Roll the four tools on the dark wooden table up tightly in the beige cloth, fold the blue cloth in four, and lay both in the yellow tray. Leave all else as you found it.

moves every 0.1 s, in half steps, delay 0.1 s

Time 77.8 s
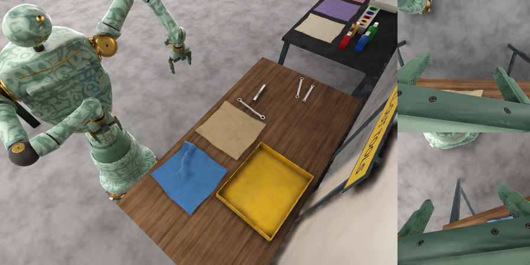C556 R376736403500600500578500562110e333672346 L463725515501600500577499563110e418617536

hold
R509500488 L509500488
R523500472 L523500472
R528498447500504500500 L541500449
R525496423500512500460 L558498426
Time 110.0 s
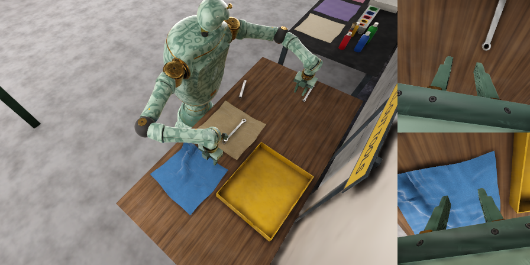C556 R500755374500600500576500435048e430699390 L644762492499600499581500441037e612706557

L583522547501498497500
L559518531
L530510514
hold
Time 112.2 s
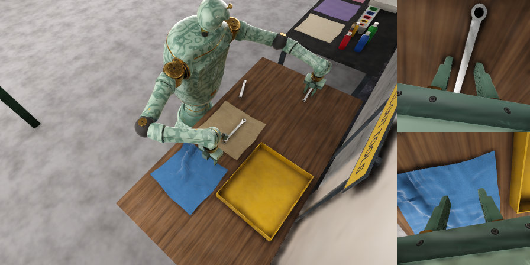C556 R500755374500600500576500435048e430699390 L664777503500600500582500442037e611713551

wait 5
L499500503
hold
hold
L499500503500500500463
hold
L500500500
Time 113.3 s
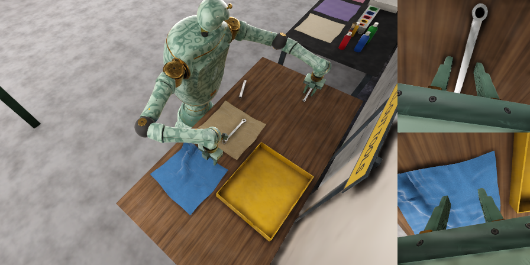C556 R500755374500600500576500435048e430699390 L664777504500600500582500442027e611713552

hold
L496490498
L489472493
L468456482500502500500
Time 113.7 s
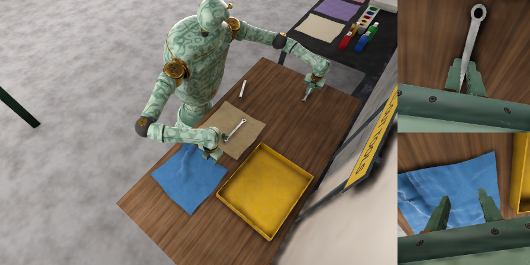C556 R500755374500600500576500435048e430699390 L664776503500600500582500442011e611713552

L436446465
L410448450500502500500
L396460442500504500500
L389472439
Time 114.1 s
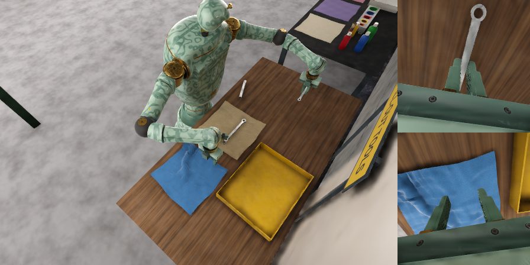C556 R500755374500600500576500435048e430699390 L649766495501600500581499441011e612709557

L388478437499502503500
L386482437499502503500e504486469
L386486437501504502500
L387488436
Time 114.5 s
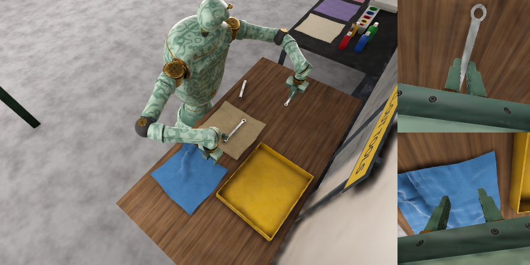C556 R500755374500600500576500435048e430699390 L625763482501600500580499440011e612707554

L386488434499504503500
L384490435
L386494437500502500500
L388496437500502500500
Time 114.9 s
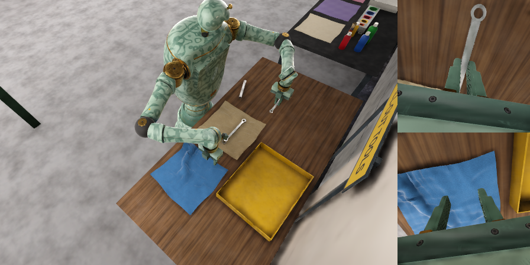C556 R500755374500600500576500435048e430699390 L601761468500600500579500438011e611706542

L388498437498504501500
L388498437
L386500437500502500500
L388502437500504500500e449506410
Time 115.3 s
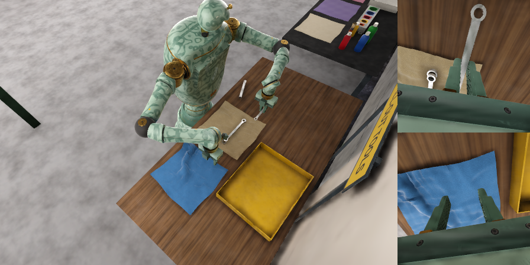C556 R500755374500600500576500435048e430699390 L577761454500600500577500437011e606705524

L388504437
L389508439499502503500
L389514439498502501500
L404516447498502501500
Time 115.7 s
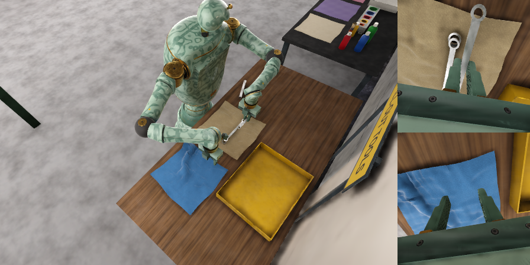C556 R500755374500600500576500435048e430699390 L553763441500600501576500435011e593705504

L427514458498502501500
L455510474
L482504490
L497500499
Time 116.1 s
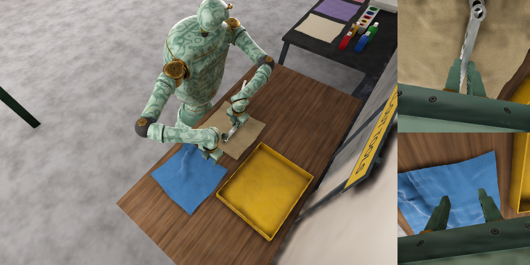C556 R500755374500600500576500435048e430699390 L539766433500600500575500434011e580707493

hold
hold
hold
L501508502
L501518502
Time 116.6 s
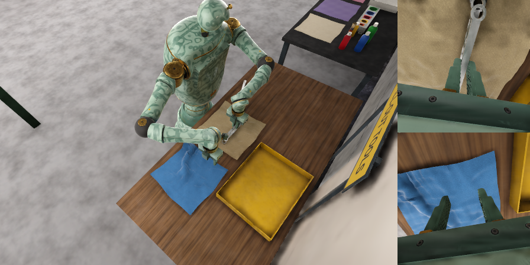C556 R500755374500600500576500435048e430699390 L539766433500600500575500434011e580707493

L500528500
L498532501
L498522501
L498514501500500500514
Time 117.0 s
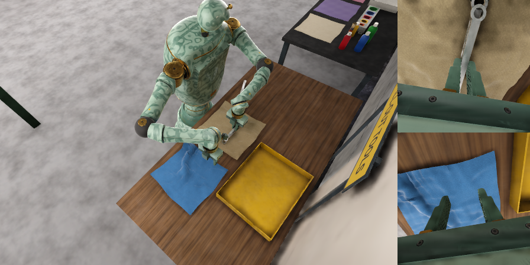C556 R500755374500600500576500435048e430699390 L539771433500600500575500434011e579711494

hold
hold
hold
L501496502
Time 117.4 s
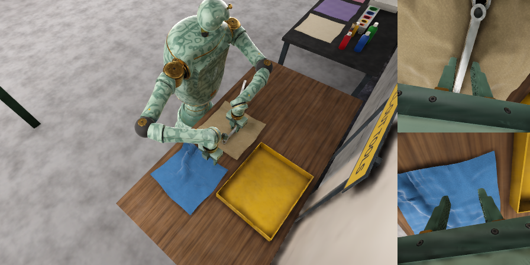C556 R500755374500600500576500435048e430699390 L539773433500600500575500434025e578712494

L504480507
L511462517
L528450546500498500500
L546450575500496500517e571470555
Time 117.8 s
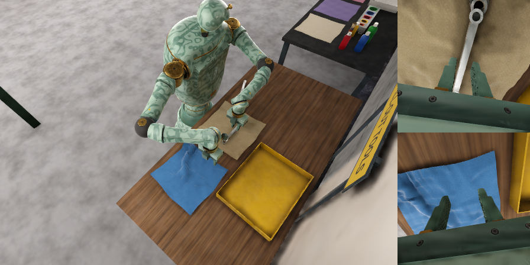C556 R500755374500600500576500435048e430699390 L540769434500600500575500434025e581710495

L559460595500496500500e581476577
L565474608502494499500e579480590
L568484613502494499500
L568490613503494501500
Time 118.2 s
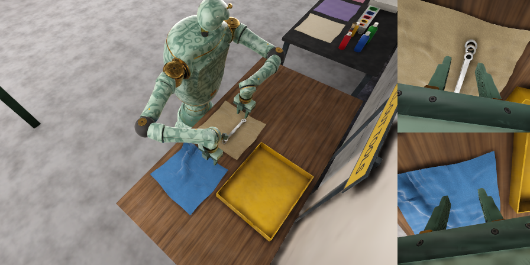C556 R500755374500600500576500435048e430699390 L552761453500600499578499437042e597704510

L567496612503494501500
L568500613503494501500
L569506615502494499500e534506634
L568512613502494499500
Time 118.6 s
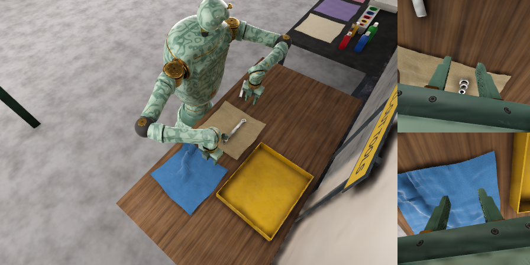C556 R500755374500600500576500435048e430699390 L565759473500600499580499440042e610702535

L566520610502494499500
L562524603503494501500
L550528584
L536526558502498499500
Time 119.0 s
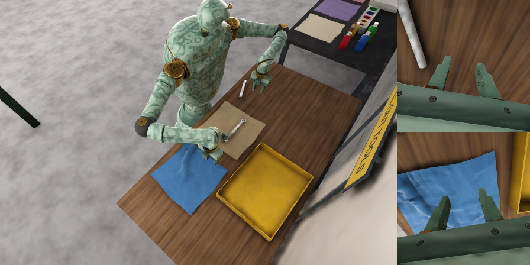C556 R500755374500600500576500435048e430699390 L581763500500600499583500444042e612704565

L519516531502498499500
hold
hold
hold
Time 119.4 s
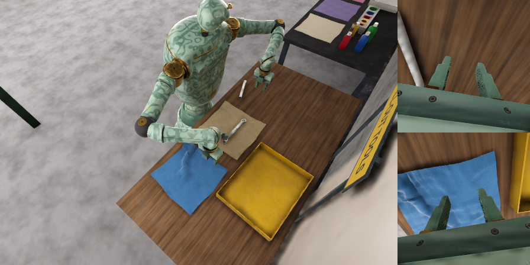C556 R500755374500600500576500435048e430699390 L586767507500600499584500445042e610705575

L503488512500494500500
L508478528500490500500
L516472552500482500500
L524474572500476500500
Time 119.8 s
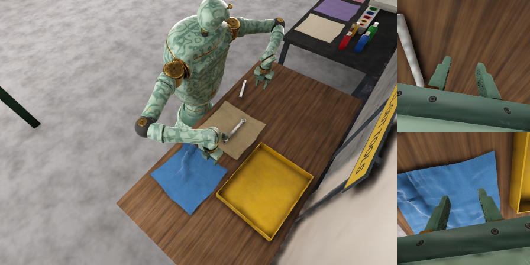C556 R500755374500600500576500435048e430699390 L586764510500600500586500448042e609703579

L526486583500474500500
L526500583502474499500
L521508565502480499500
L515512543502486499500
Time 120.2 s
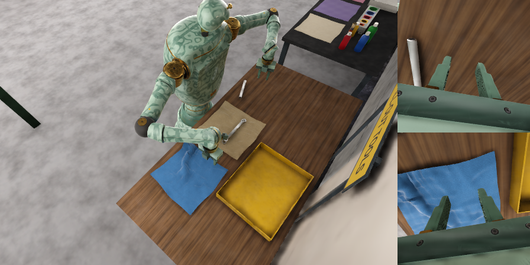C556 R500755374500600500576500435048e430699390 L592761526500600499594500465042e601698598

L506508522
L501502506500498500500
hold
hold
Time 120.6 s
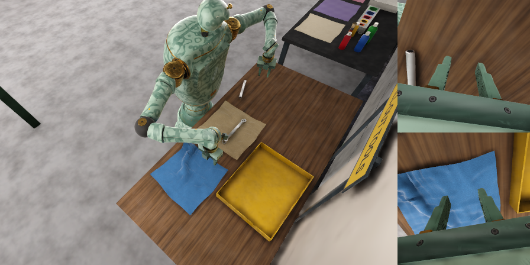C556 R500755374500600500576500435048e430699390 L594763532500600500596500471042e597697604

hold
hold
B499498500
B496491500
B491482499
